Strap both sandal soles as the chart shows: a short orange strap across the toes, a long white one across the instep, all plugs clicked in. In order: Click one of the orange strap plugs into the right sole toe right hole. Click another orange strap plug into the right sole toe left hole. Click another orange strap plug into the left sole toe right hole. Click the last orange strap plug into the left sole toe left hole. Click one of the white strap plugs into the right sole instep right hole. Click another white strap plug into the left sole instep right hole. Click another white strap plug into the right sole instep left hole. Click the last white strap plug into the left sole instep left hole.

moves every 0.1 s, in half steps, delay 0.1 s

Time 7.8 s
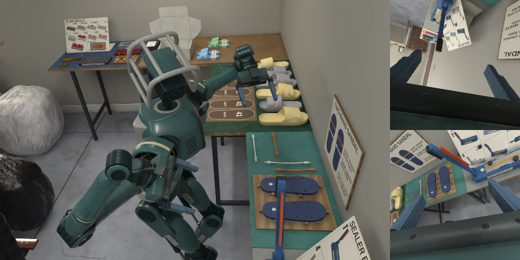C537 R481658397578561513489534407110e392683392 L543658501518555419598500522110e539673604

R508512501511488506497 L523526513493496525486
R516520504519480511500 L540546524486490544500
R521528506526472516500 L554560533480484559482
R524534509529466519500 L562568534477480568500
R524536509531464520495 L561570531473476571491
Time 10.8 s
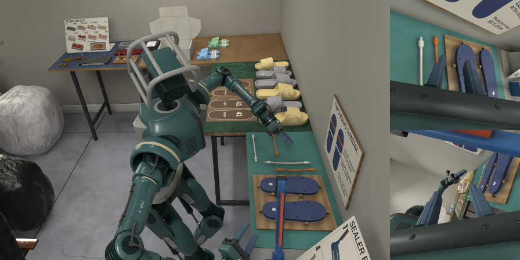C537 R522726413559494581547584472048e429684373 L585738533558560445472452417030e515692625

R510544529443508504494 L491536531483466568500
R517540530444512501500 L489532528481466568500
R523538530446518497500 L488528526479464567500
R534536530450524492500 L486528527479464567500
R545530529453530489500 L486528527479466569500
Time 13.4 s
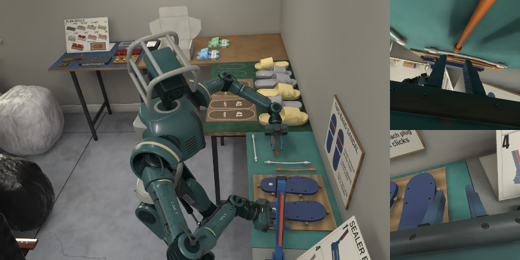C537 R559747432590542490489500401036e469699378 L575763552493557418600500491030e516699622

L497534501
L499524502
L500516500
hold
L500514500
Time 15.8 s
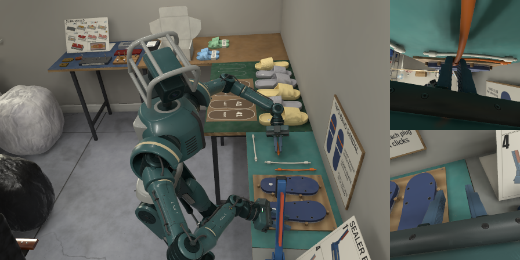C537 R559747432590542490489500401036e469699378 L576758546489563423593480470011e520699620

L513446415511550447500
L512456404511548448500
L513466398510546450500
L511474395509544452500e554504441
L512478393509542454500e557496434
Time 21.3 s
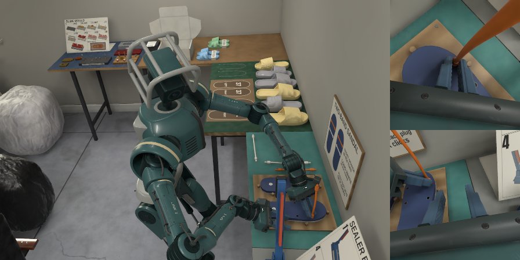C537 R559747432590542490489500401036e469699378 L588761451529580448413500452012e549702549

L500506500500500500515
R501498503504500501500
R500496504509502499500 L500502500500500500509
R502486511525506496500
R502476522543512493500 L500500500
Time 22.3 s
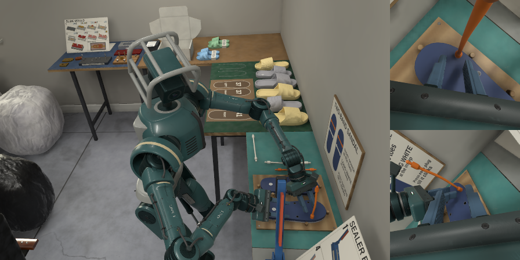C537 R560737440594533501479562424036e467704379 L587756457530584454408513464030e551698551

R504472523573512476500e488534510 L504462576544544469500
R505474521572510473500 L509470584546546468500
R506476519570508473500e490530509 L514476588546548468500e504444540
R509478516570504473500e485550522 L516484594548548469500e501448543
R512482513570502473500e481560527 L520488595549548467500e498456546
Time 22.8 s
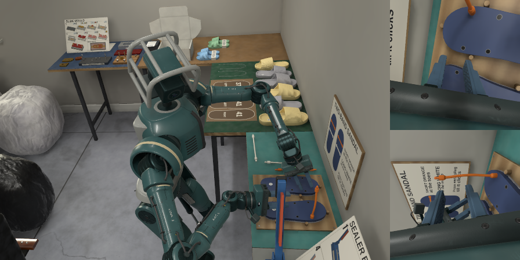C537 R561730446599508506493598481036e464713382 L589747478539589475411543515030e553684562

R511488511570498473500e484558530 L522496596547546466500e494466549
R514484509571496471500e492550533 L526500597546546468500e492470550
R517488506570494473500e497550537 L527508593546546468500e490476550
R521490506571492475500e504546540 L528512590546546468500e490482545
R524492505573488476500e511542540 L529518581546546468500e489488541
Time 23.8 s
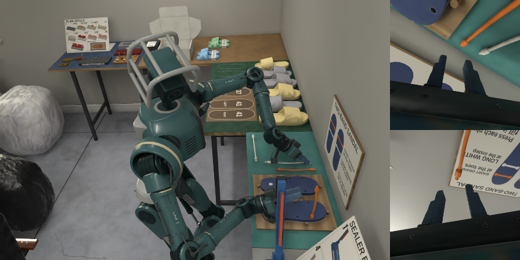C537 R574725450591460496517529594036e467738403 L602755522576565493495516599030e548679586

R526502495555486491500e521512525 L517528517529530479500e493540519
R518502498536492494500 L511516511518518485500e495526509
R509502499518496498500e507504511 L503508503509510493500
hold
L500502500
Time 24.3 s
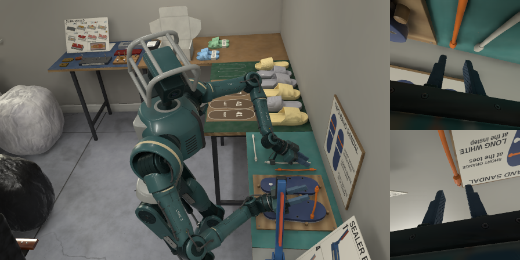C537 R578725449590458491510500599036e470739407 L604760525581557490512499599030e547684589

hold
hold
R504500501 L503502499
R509502504498500499500 L508504496500498500500
R519504505496500499500 L514510492
R528504506496500500500 L517516489500496500500
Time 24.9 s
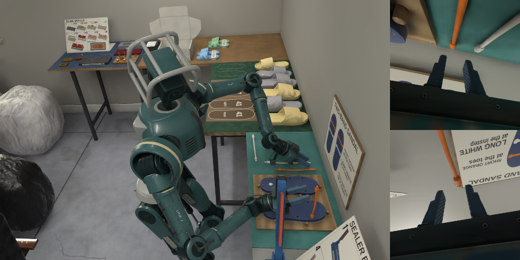C537 R579725450590457491510501599036e472740408 L606760525581557491512500599030e548686588

R533506504496500500500 L514522490
R532504499 L512526492500496500500
R527504497 L510526495
R518502498 L508526496
L503520499
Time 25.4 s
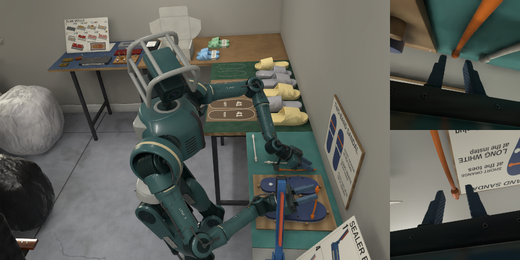C537 R586725450591459492510504599036e476739410 L609765523582557493509499600030e549689583

L501514498499500502500
R503502499
R503502499500500496464 L502504501500500500470
hold
L501504498
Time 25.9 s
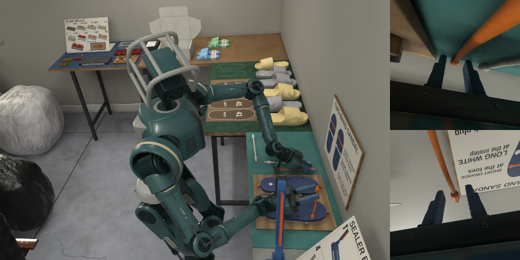C537 R587725450591459493510504599033e477739410 L609768523582557493509499600026e549691582

hold
hold
L501504498499500502500
hold
hold
R500502504488502498500 L501490498492494504500
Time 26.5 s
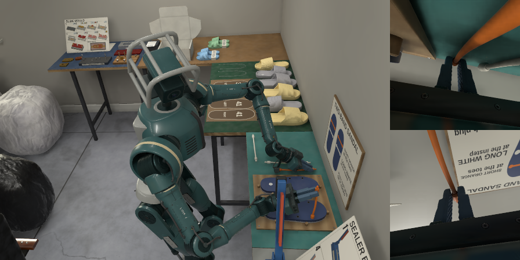C537 R587725450591459493509503599011e477739410 L609768523582557493508499600011e549691582

R502504511476504502500 L497474497486486510500e501482503
R502506522457506507500 L495448496475474514500e501468509
R501510530442506512500 L490434492465462519500
R502512535434506518500 L486434491457454524500
R503510537431506519500e506484483 L485438488453452527500
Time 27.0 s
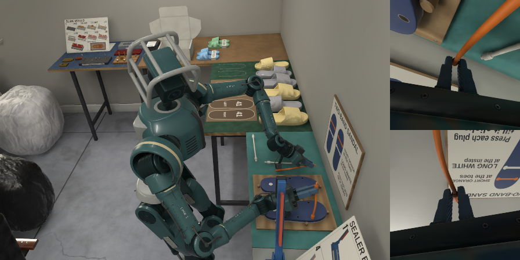C537 R588727455593463500513531594011e477738410 L608759521577564497489517598011e549686584

R504514540430504521500e511478481 L481446487453452527500
R503516537432502522500e516474480 L478454485453450527500
R504518536432500522500e523468479 L474462484452450527500
R503522531432498522500e530458477 L475466482452450527500
R505524527430498521500e536450477 L475472482453450527500
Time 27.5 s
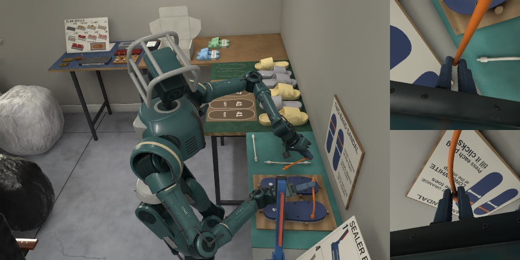C537 R589731465598488515503586551011e482730404 L601744517559580496438549562011e548682588

R504526525430496521500e543444482 L475478480453450527500
R505530521430494521500e546440485 L475488482452452527500
R504530518431492519500e546438492 L475492482452452527500
R503530516431490519500e546436498 L477498483452450527500
R502532511431490519500e547436505 L477504481452450527500
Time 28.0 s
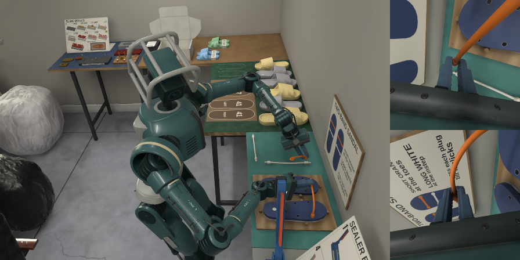C537 R590738470597513518487599496011e492718401 L595740512545588484412547510011e546685591

R504534506430490516500e547438511 L481514482452452527500
R503532503427488513500e545438517 L485518484452452527500
R502530501427486513500 L489522485453454527500
R501530496426486511500 L492524488457458524500
R500530489426486509500 L495520492468468518500e488518515
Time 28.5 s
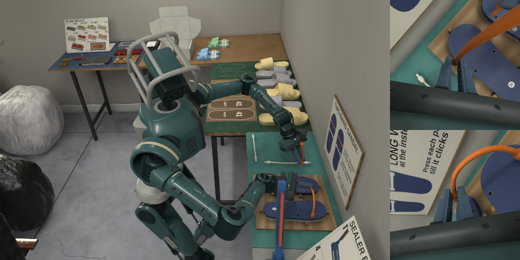C537 R590747471592536511479573434011e503701404 L590744507536586463413517453011e543692596

R499528487425486506500 L498514495479478511500
R499524485428488505500
R499520485435490503500
R498516489450492503500 L500500500500500500500
R499510491468494501500e512486519
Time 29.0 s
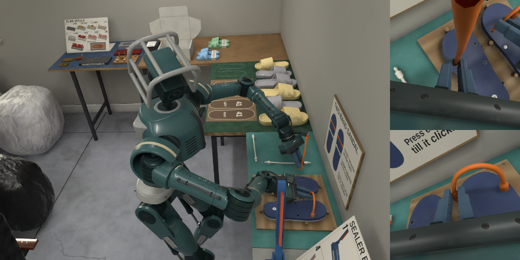C537 R590754467590543495487515402011e511692412 L590747506536582455422500437011e541695598

R500504496485498501500e507490511
hold
hold
hold
hold
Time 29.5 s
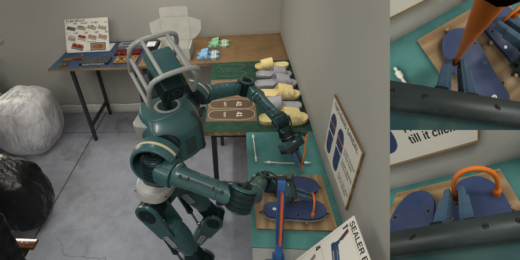C537 R590755466590542490489500401012e513690415 L590747506536582455422500437011e541695598

hold
R499504504
R498506506
R498510506
R499514504
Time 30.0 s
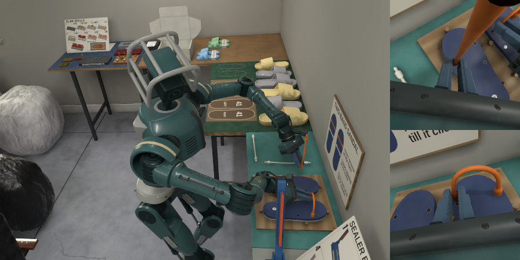C537 R590755467590542490489500401012e513690416 L590747506536582455422500437011e541695598

R499518504
R499520502
R499524502
R499528502
R499528504
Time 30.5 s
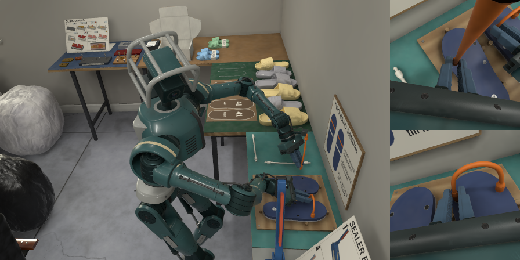C537 R590759467591541490489500401012e513693417 L590747506536582455422500437011e541695598

R499530504500498504500
L503502499
hold
hold
hold
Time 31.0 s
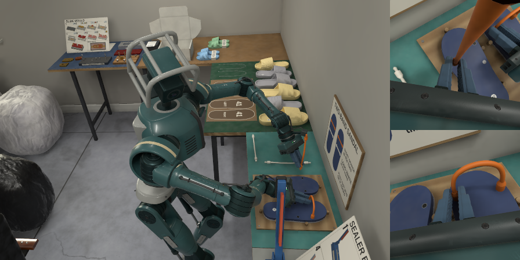C537 R590760467591540489489500401012e513695417 L589747506536582455422500437011e541695598

R499514504
R499506504
R499496504
R499490504
R501488503
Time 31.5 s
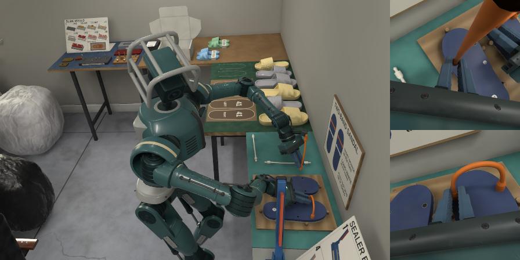C537 R590760467590542490489500401012e513694417 L590747506536582455422500437011e541695598

hold
hold
hold
R501498503
R501500503501500498507
R501504503
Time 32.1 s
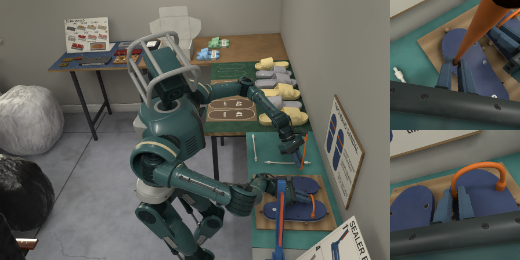C537 R590759467590543490489500401012e513693417 L590747506536582455422500437011e541695598

R502506501500498500519
L498502493
R499504497500500500514 L496506482
R498502499 L496514458499500497500
R498502499 L499524440500500496500
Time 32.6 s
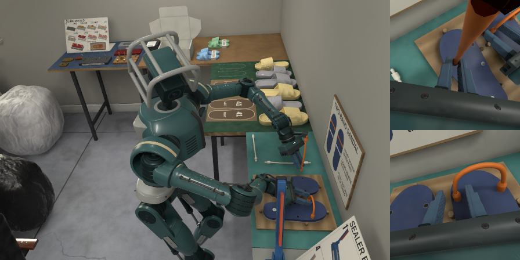C537 R590760467590542491490500401035e513694417 L589748503536582455422500437011e542696597

R491496501 L506534427500500494500
R478490500 L510536429
R459482502e497482486 L508530445500500496500
R439474503 L506520466
R425470500 L503510486
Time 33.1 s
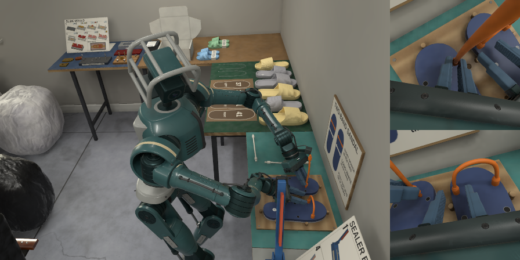C537 R583757468590542491490500401035e512692415 L591756487539580455422504437011e546702582

R419470495 L501504496
R423472490
R431474489
R452480491
R470486493
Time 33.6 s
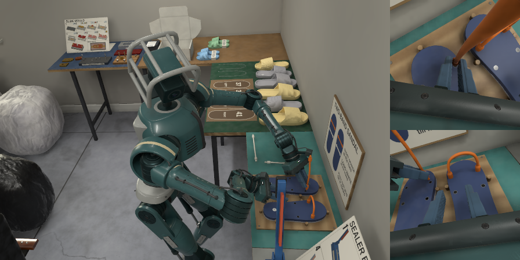C537 R563750466590543491490500401035e508688407 L592757486540580455422504437012e547703580

R487494495
hold
hold
L498502499
L496506499
L494510498
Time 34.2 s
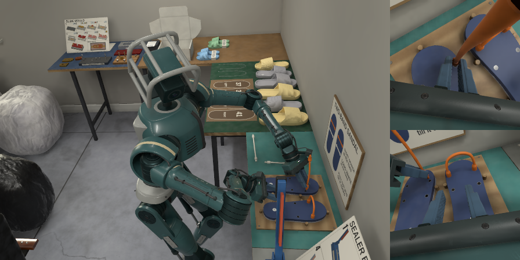C537 R561748465590542491490500401035e507687405 L592757486540580455422504437012e547703580

L496514499
L498518499
L497520501
L499524502
L500530500
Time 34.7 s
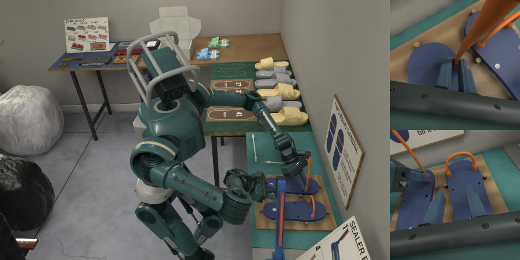C537 R561748465590542491490500401035e507687405 L591760486540580455422504437012e546705580

L499530502
L499534502
hold
hold
hold
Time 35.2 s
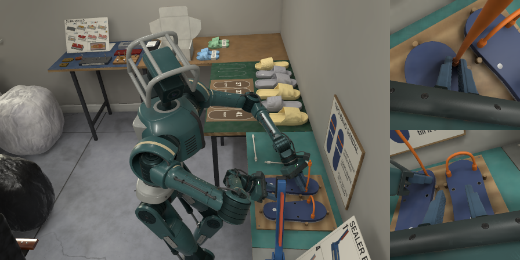C537 R561748465590542491490500401035e507687405 L591762485541579454422504437012e545707580

L499518504
L499508502
L499500502e506488496
L499492502
hold
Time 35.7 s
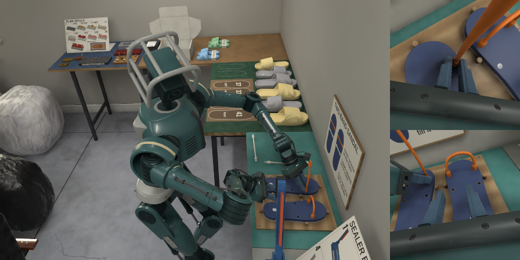C537 R561748465590542491490500401035e507688405 L591762485540580455422504437012e546705579

L500492500
hold
hold
L502502501
L502504501500500500506
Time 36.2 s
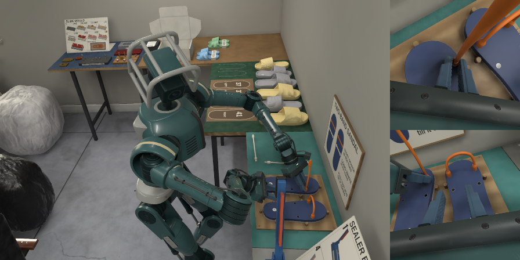C537 R561748465590542491490500401035e507687405 L591761485540580455422504437012e546705579

L500506500
L498504499500500500515
R500500500503500499500
R499496504507500498500 L500502500500500500509
R500488511520498499500e493496491
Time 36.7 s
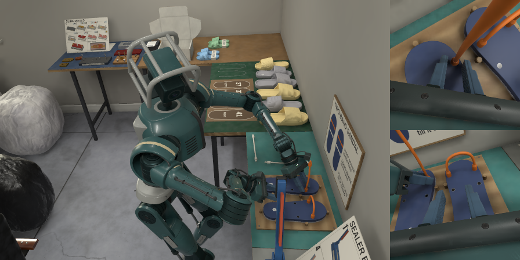C537 R561748465590542491490501401035e507688405 L591761485540580455422504437027e546705579

R503478520536496496500 L499500502499498502500
R505470526551496494500 L493490508498494506500
R506468530562494493500 L487478519495486513500
R505464532569494494500 L477462534492474527500
R506464530570494496500 L466452551487464540500
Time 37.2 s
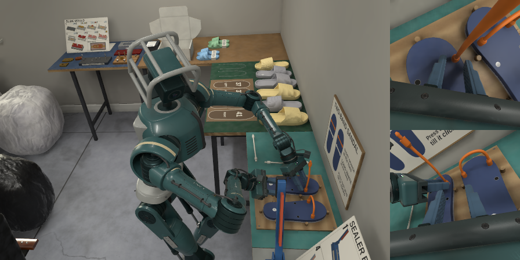C537 R562742472592538512494543410035e500691396 L589758488537582456427496431030e545704583

R507466526570494496500e462530471 L455454562484458548500
R508468524570496494500 L451462569484452554500
R509472521570496494500 L447472572483450556500e470480568
R511474517572496497500 L445478578483450556500
R509476516572498497500 L442484581483450556500
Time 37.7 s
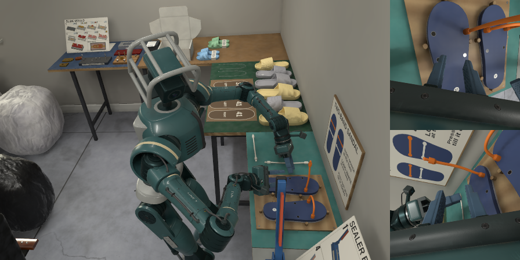C537 R564733479592519535499589455035e489703391 L576748505518588455471461412030e538699601

R510478514572498497500e469566508 L439490584483450558500
R512480513572498497500e473566515 L441498585483450558500
R515480512573500498500e476570525 L441504583483450556500
R515484510573502498500e479572535 L444510582482448555500
R517486506573502498500e485566541 L447514578482448555500
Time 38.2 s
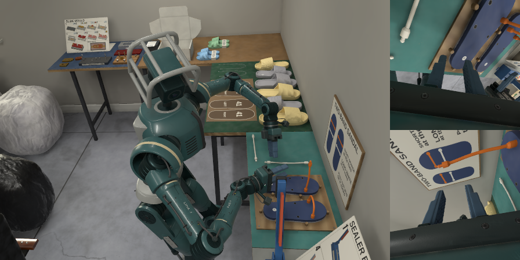C537 R567728482591495540500599513035e483717394 L561746525499584446530449419030e524695618

R518488504572502497500e491562548 L454522572483450556500
R520490503572504497500e496556552 L459528564483452556500
R523492502572504495500e502550558 L469532555483450556500
R525494501572504495500e507544562 L476534547484450554500
R527498497570504494500e510538566 L485540535483452551500
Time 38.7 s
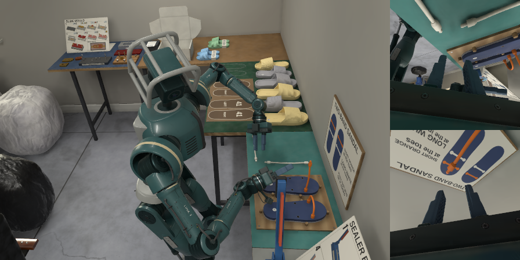C537 R572724484592469526503570572035e481733407 L549752543490571430583467455030e506686630

R529498496570506494500e513532567 L491540524484456548500
R529500496568506495500 L497530514489468536500
R527504495562504495500 L499520508493480523500
R523504496546504496500 L501510503496490511500
R514502497530504499500 L500502500499496504500
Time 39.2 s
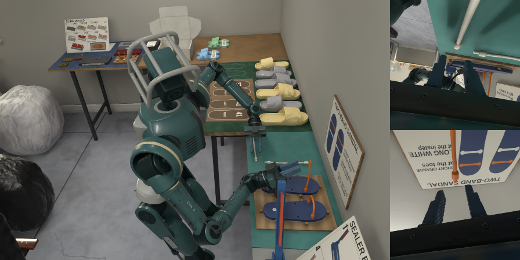C537 R580724483591458498509514599035e485741424 L547760549493558419599498490030e503686631

R507500498515502499500
hold
hold
hold
R506500502 L500504496
R511502504 L500508494
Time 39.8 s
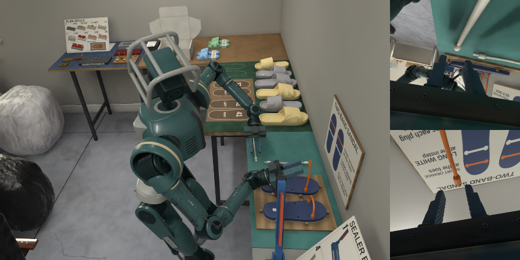C537 R582724483590458491510500599035e486742429 L547760549493557418600500492030e503686631

R519504505 L500518489
R526506503 L500524489
R532504501 L499530491
R530504499499500502500 L500530494
R524504498 L501524496
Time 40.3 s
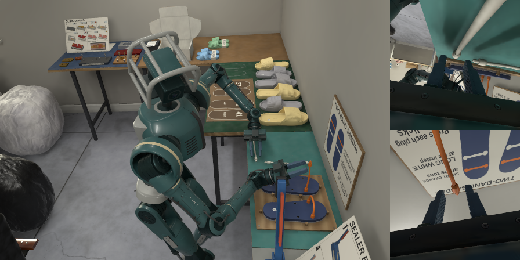C537 R587725484590458491510500599035e489741432 L547765546493557418600500491030e506690630

R515502499 L501514498
R509502499 L500508500
hold
hold
R500500500499500497464 L498508499502500501470
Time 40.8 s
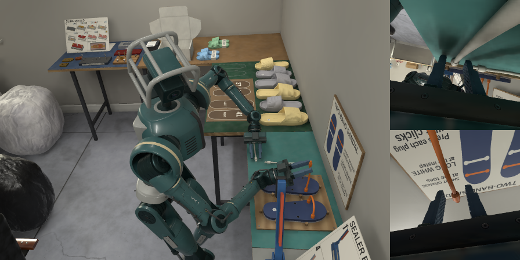C537 R591725484591459491510500599035e491740433 L547768546493557418600500491030e507692629

hold
hold
L498508499
hold
hold
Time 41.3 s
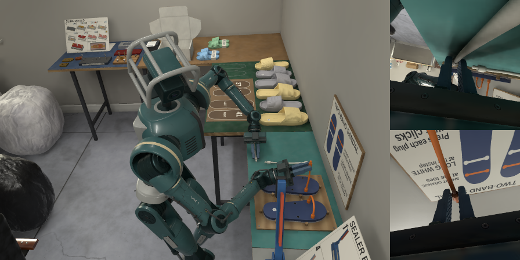C537 R591725484591458491510500599012e491740433 L547768546493557418600500491011e506692629

hold
hold
R502502505489500500500 L504496500503506493500
R503504514478500502500 L509478499506514483500
R506506524457498505500 L520452499509526471500
R505508532440496507500e512480473 L526434499513538460500
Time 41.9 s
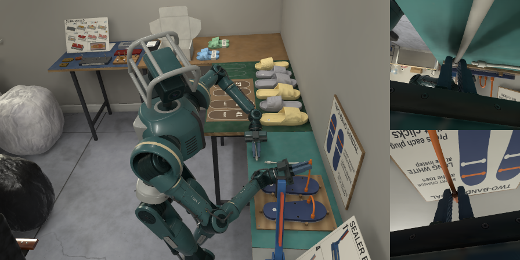C537 R592725487591460497510515598011e491739433 L549763546491561421597489481011e506690630

R506512534428496509500e513476464 L537434499516546452500
R507512539426496509500 L545440500514548450500
R506514541427498511500 L551448500515550448500
R507516539427498511500 L558454500516550446500
R506520536428496509500e520472482 L563462498516550446500
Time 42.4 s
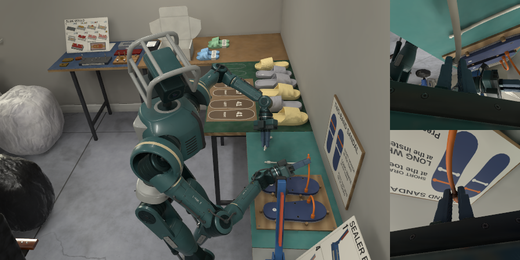C537 R593729496594472519505568573011e494735427 L559749546490575434570458442011e509688628

R505522532428496509500e526464482 L565468499515550448500
R504526529426498509500e532460484 L567476497515550448500
R505526527426498509500e536452490 L567482497516550446500e537504475
R504528523426498509500e541444494 L563488496516548446500
R503528520426498509500 L562492495516548446500
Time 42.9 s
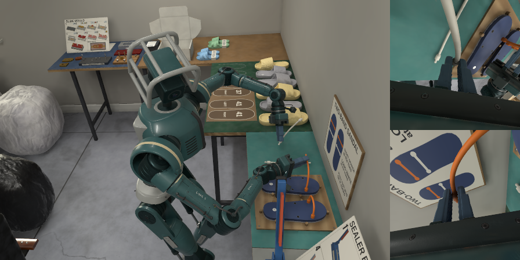C537 R594736504595500533497600507011e503722423 L579742546503586449505449414011e520691621

R503532516426498511500 L558502494516550446500
R501534513426498511500 L552506492516550446500
R501534509426498509500 L544512491516550446500
R500534504426498509500e539434534 L535518492516548446500
R498532499426498509500e535436539 L525524490515546448500
